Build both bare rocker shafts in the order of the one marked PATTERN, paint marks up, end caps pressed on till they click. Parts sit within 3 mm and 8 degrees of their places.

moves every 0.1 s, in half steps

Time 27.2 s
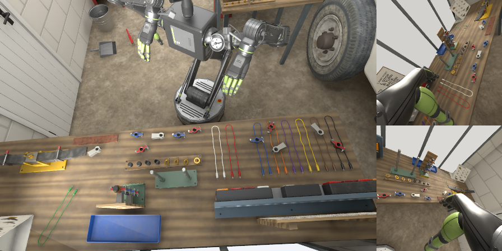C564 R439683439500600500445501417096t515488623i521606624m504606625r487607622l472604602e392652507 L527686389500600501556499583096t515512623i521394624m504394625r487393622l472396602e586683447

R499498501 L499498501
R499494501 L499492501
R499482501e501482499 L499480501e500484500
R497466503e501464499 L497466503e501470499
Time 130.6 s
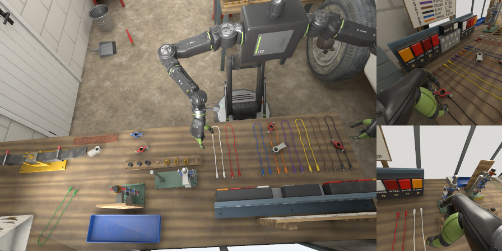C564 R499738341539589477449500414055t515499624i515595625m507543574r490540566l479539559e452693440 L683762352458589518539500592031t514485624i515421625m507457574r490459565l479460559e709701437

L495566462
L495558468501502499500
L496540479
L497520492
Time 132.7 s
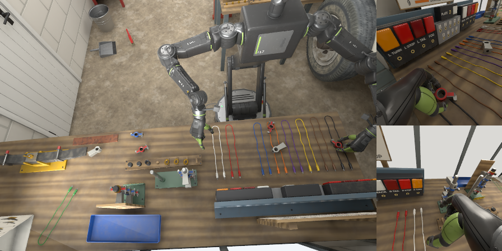C564 R499738341539589477449500414055t515499624i515595625m507543574r490540566l479539559e452693440 L677785343458589520543500590020t515477625i515428625m506457574r490459566l479461560e697714422

L500502500499500499500t500495500i500505500e496502496
Lt500497500i500505500
Lt499500500i500506500
Lt500494498i501506498m500500499r500500499l500500499
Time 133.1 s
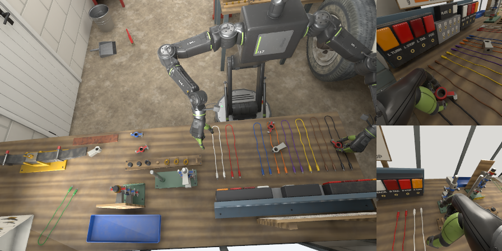C564 R498738341539589477449500414055t515499624i515595625m507543574r490540566l479539559e452693440 L677785343459589519543501590017t515476625i515431626m506457574r490459566l479461560e696714422

Lt501487497i502512497m500500497r500500497l500500497
Lt502480495i503516495
Lt502482495m500500497r500500497l501500497
Lt502482495i502517495m500500497r499500497l501499498
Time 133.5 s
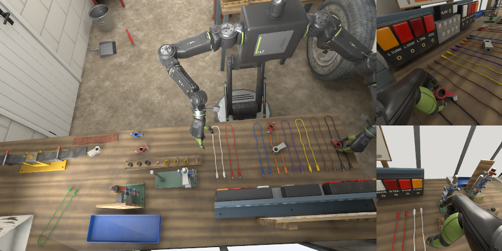C564 R499738341539589477449500414055t515499624i515595625m507543574r490540566l479539559e452693440 L677786343459589519543500590014t515474624i516432625m506457571r491459563l479461557e696714422

L500496503m500500497l501499498
Lm500500497r500500497l500500498
L500496503
Lm500500497r500499497l500500498
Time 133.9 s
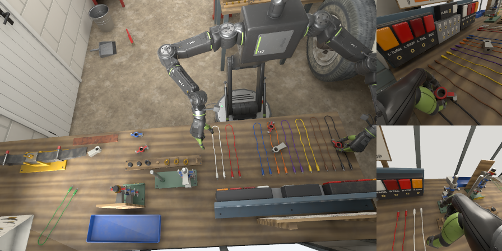C564 R499738341539589477449500414055t515499624i515595625m507543574r490540566l479539559e452693440 L677786343459589519543500590014t515473624i516433625m507457568r490460560l479460554e697714422

hold
Lm500500497r500499498l500499498
L499490504
L497476503500498500500m500499498r500499498
